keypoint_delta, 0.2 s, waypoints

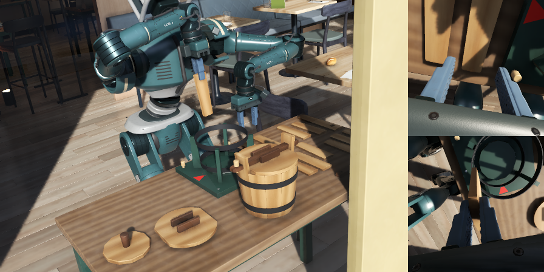R -60 427 1451, 8 100 -4, 52 -7 -85, 11. L 94 658 1541, 0 100 0, -82 0 -57, 52. Base. Camera 756, -4 41 91, 99 11 0

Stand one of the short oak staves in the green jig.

R495501506499500481490500500 L500515500500500500500500501 B500500500
